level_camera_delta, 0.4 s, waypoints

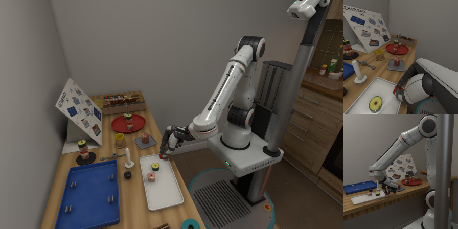R -37 600 702, -43 90 -10, -30 -3 95, 0, tips 22 54 176, 24 82 178, 8 62 96, -14 58 86, -30 57 77. Base. Camera 1481, 0 48 87, 100 0 0

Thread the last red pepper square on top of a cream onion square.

R500486500500500500501t500509497i501491497m501500495r500501495l500501496 B500500500
